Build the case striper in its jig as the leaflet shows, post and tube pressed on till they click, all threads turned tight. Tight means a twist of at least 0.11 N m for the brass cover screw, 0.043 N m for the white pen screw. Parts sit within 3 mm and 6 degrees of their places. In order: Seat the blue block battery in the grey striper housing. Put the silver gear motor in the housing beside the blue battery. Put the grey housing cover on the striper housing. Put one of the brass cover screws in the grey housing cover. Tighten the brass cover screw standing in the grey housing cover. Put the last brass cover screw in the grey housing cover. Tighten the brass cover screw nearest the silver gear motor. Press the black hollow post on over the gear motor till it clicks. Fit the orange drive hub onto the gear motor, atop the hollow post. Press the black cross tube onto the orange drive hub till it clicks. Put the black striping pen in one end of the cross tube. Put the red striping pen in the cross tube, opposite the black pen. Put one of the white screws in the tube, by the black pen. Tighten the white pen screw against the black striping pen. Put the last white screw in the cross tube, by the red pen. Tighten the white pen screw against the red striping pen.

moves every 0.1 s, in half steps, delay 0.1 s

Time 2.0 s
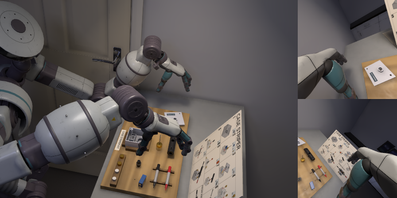C538 R528708452500600500598500518119t521486652i530630654m506630655e405682394 L550755598500600500402500482119t521513652i530370654m506370654e460791617

hold
B499498500
B496494500
B492488500
B488482500
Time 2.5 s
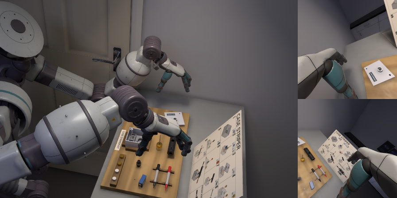C538 R528708451500600500598500518119t521486652i530630654m506630655e404682393 L550755597500600500402500482119t521513652i530370654m506370654e460791616

B484476500
B481471500
B478467500
B476465500
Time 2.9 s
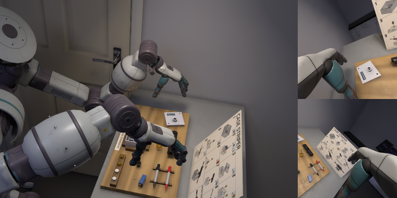C538 R523708439500600500598500518119t521486652i530630654m506630655e400682383 L545755585500600500402500482119t521513652i530370654m506370654e455791606

B475463500
B475462500
B476463500
B477464500
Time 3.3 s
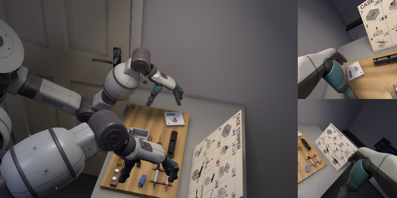C538 R515708422500600500598500518119t521486652i530630654m506630655e393682367 L537755568500600500402500482119t521513652i530370654m506370654e448791590

B478467500
B480471500
B484476500
B487480500
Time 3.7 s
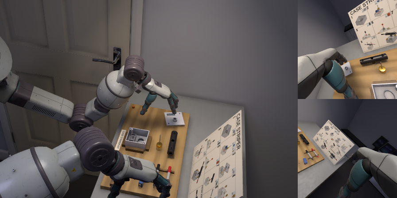C538 R509708407500600500598500518119t521486652i530630654m506630655e386682351 L531755554500600500402501482119t521513652i530370654m506370654e442791575

B491486500
B495492500
hold
hold
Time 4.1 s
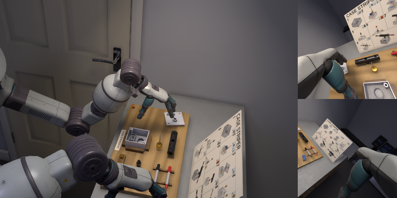C538 R507708401500600500598500518119t521486652i530630654m506630655e383682344 L528755548501600500402501482119t521513652i530370654m506370654e439791568

hold
hold
hold
L504482499e509466573
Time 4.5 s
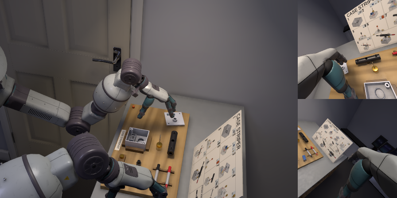C538 R507708402500600500598500518119t521486652i530630654m506630655e383682345 L529755549500600500402500482119t521513652i530370654m506370654e439791568

L506468503500500502500e518440605
L506460511e518432591
L507462505495500503500e516442556
L508458503497500504500e516440546
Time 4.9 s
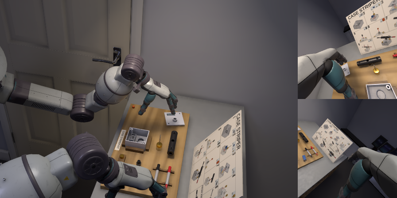C538 R507708402500600500598500518119t521486652i530630654m506630655e383682344 L530749549499600501402499482119t521514652i530370654m506370654e441782582

L511440504497500506500e521418551
L517414507497500506500e525390553
L518396511497500506500e525370553
L518392511495500505500e520362548
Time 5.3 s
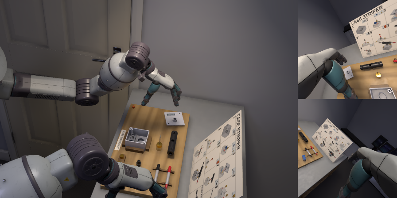C538 R507708402500600500598500518119t521486652i530630654m506630655e383682344 L532735550495600499402495482119t521514652i530370654m506370654e446765592

L521394510495500507500e513358543
L521394510495500505500e505356538
L521394510497500506500e497358528
L520394512497500506500e490354521
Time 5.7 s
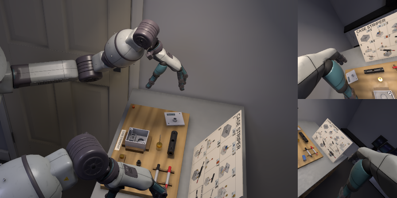C538 R507708402500600500598500518119t521486652i530630654m506630655e383682345 L536713552490599497402490482119t521514652i530370654m506370654e449736601

L519398518499500506500e483358513
Re500500500 L517406528503500505500e478362508
L517414540508500503500e476378500
L517420554511500504500e480396486
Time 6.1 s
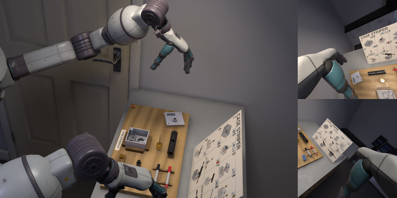C538 R507708402500600500598500518119t521486652i530630654m506630655e383682345 L539693556485599498403485482119t521514652i530370654m506370654e446707603

L516432566518502503500
L517440576522502502500
L516446582526502503500
L515446586528502503500
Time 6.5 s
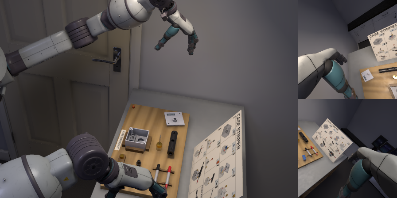C538 R507708402500600500598500518119t521486652i530630654m506630655e383682345 L542680571482598510403484481119t521514652i530370654m506370654e443689599

L515446584528502503500
L514448582528502503500
L510464559520502504500
L506484525
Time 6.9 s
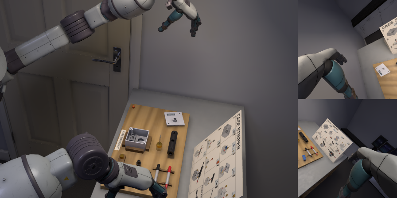C538 R507708402500600500598500518119t521486652i530630654m506630655e383681345 L545669588479594527403484479119t521514652i530370654m506370654e441677592

L503498505504500499500
hold
hold
hold
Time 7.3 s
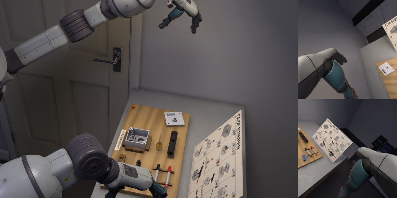C538 R507708402500600500598500518119t521486652i530630654m506630655e383682345 L545668590479593530403485479119t521514652i530370654m506370654e440675590

hold
R498500498
R499500496502502500500
R497500493
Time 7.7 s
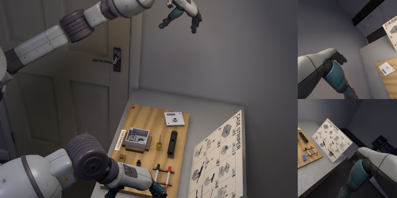C538 R507708402500600500598500518119t521486652i530630654m506630655e383682344 L545668590479593530403485479119t521514652i530370654m506370654e440675590

R497502491504502499500
R496502489505504497500
R497502485507504497500
R495502483506504499500e490520490
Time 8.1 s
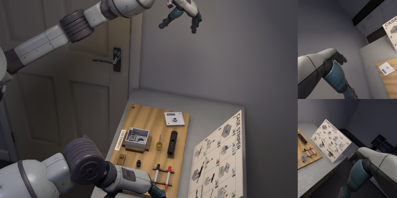C538 R506708400501600503599498515119t521486652i530630654m506630655e382685343 L545668590479593530403485479119t521514652i530370654m506370654e440675590

R495504483508506499500e490520490
R495506485508506499500e490528488
R495508485511506498500e490536486
R495508485511506498500
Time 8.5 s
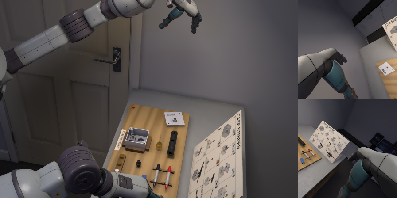C538 R505709397502600509599497511119t521486652i530630654m506630655e380690340 L545668590479593530403485479119t521514652i530370654m506370654e440675590

R495508485513506498500
R496510489513506498500e494546487
R497512491513506498500
R499510494513506498500
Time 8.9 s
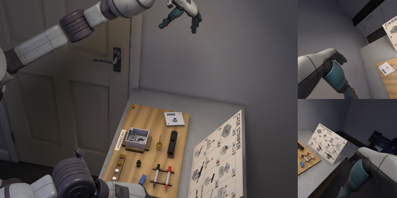C538 R504711394505598518600494506119t521486652i530630654m506630655e379700338 L545668590479593530403485479119t521514652i530370654m506370654e440675590

R500512498514506499500e505548493
R504512503516504499500e505550493
R504512509516504499500e515550497
R508510514516502499500
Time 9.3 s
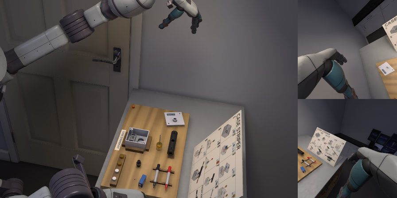C538 R505713394507596528600492502119t521486652i530630654m506630655e380710336 L545668590479593530403485479119t521514652i530370654m506370654e440675590

R509512520514502499500
R511508526514500499500e526556503 L500500500
R514506533516500499500e531550506 Le500498502
R515502539516498499500e537550509
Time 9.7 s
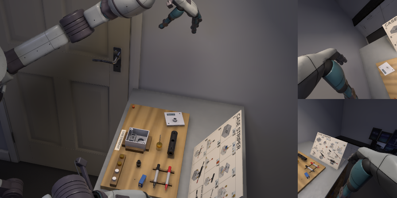C538 R507715399508592539600491500119t521486652i530630654m506630655e385723336 L545668590479593530403485479119t521514652i530370654m506370654e440675590

R516498548514498499500e543552512
R517496554514496499500e550548517
R518492560514496499500e553544520
R518488566513494498500e555538522
